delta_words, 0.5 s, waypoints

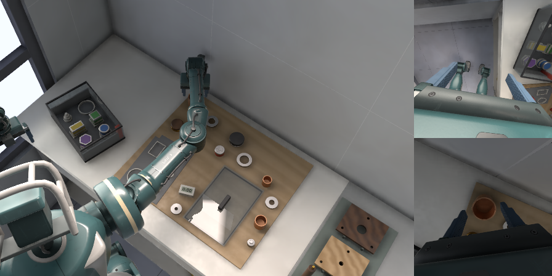R -6 1508 1093, 0 99 14, 100 0 -2, 75. L -600 1358 751, 0 100 0, 81 0 58, 110. Base. Camera 2386, 2 86 51, 100 -3 0

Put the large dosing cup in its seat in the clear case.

R right 1 down 24 near 2 tipaway 0 L right 0 B500500500
